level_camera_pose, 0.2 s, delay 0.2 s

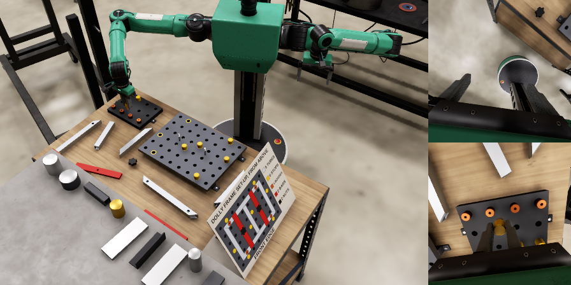R -462 1320 1484, 0 100 0, -80 0 60, 23. L 388 1080 1344, 0 100 0, -98 0 22, 110. Base. Camera 1411, -2 74 68, 100 3 0
R384830621500600500420500560023 L597770586500600500402500522110 B500500500

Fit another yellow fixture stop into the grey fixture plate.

R397830599500600499420500560000
